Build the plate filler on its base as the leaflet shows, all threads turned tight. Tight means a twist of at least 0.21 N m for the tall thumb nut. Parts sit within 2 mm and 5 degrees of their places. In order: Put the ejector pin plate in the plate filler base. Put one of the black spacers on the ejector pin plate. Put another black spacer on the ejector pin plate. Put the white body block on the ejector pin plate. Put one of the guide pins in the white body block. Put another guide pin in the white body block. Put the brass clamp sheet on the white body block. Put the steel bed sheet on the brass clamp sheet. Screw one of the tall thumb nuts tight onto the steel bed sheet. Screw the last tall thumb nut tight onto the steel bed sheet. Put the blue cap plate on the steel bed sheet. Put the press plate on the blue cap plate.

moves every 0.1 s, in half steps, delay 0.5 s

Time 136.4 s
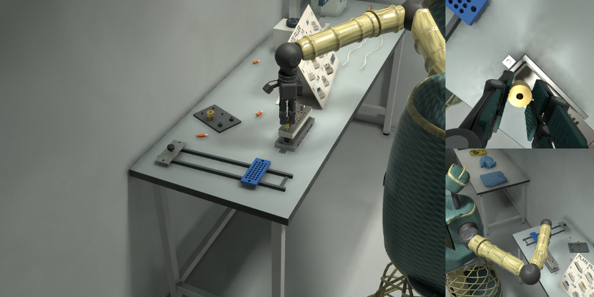C536 R542753648500600501502499600027e654683689

R500500497498500499500
hold
hold
R501500498500532500500
R500500500500566500500e500502500
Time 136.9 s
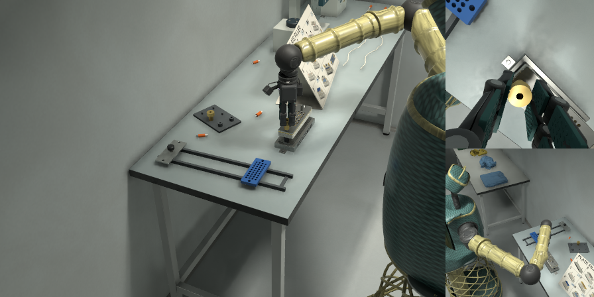C536 R542754648499600501502499600027e654683689

R500500500500586500500
R498500499500594500500e502500501
R498500499500598500500
R500500500500600500500e500502500
R500500500500600500500
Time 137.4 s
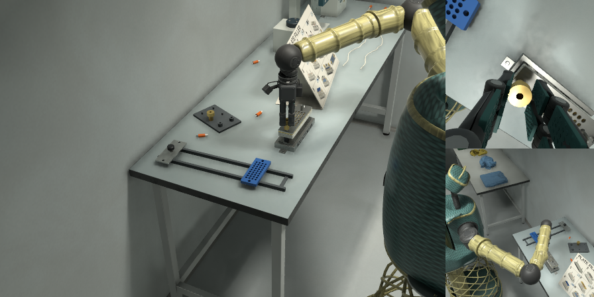C536 R542754648500600501518499598027e654683689

R500500500500600500500
R500500500500600500500e500502500
R500500500500598500500
R500500500502598501500
R500500500502600501500e504500501
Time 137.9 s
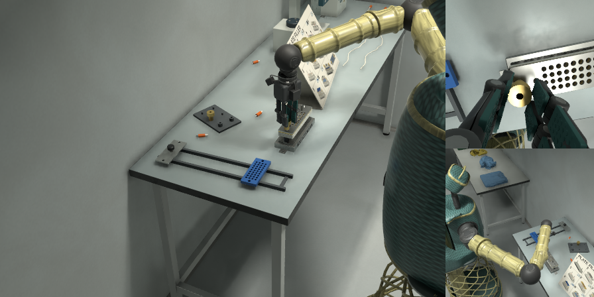C536 R542754648500600500592500538027e654683689

R500500500500600500500
R500500500500600500500
R500500500502600501500e504502501
R501500498500598500500
R501500498500598500500
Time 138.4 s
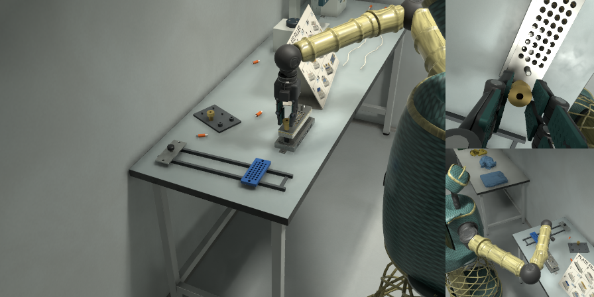C536 R542754648500600501590500457027e654682689

R501500498500600500500e498498499
R501500498500600500500
R501500498500600500500e500502500
R501500498500600500500
R501500498500598500500
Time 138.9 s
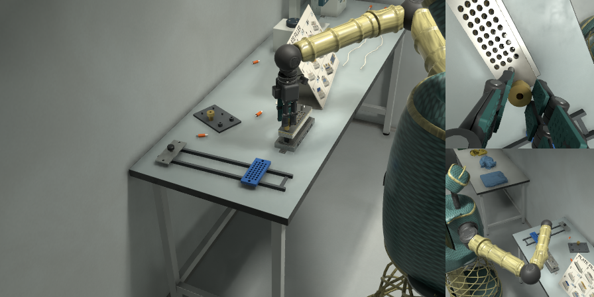C536 R542754648500600500518500402027e654683689

R501500498500598500500e498500499
R501500498500600500500
R501500498500600500500e500502500
R501500498500598500500
R501500498500598500500e500500500
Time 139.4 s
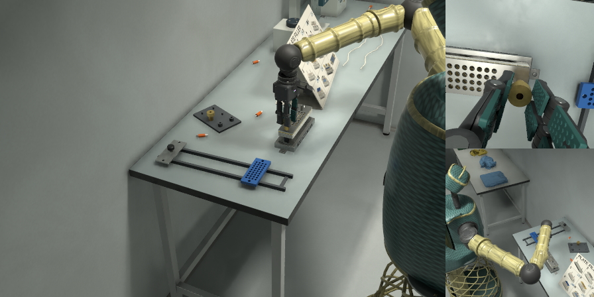C536 R542754648499600500431500427027e654682689

R501500498500592500500
R501500498500580500500
R500500497500552500500
hold
R500500497500504500500
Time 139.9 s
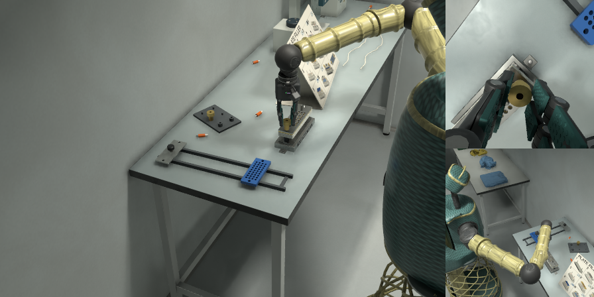C536 R542754648499600500401499512027e654682689

hold
hold
R500498497
hold
hold
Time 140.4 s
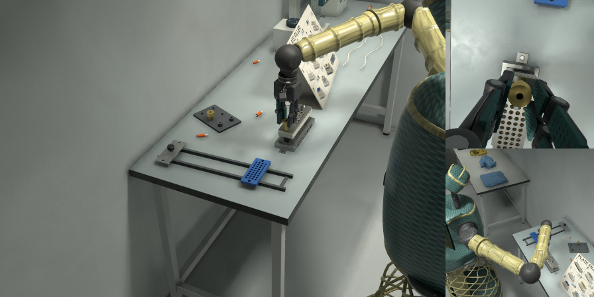C536 R542754648499600500418499558027e654681689

hold
R500498497500494500510
R500500497500466500500
R500500497500436500500
R500500500500416500500e500504500
R500500500500406500500
R500500500500402500500
R498498499500402500500e502504501
R500498497501400498500
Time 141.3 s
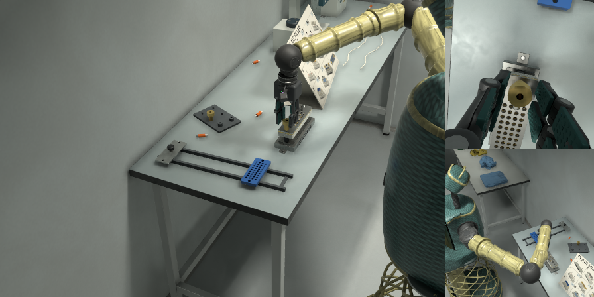C536 R542755648499600500413499549037e654681689

R500500500501400498500
R500498500500400500500e500504500
R498498499500402500500
R501500498500402500500
R500500497500400500500e500502500
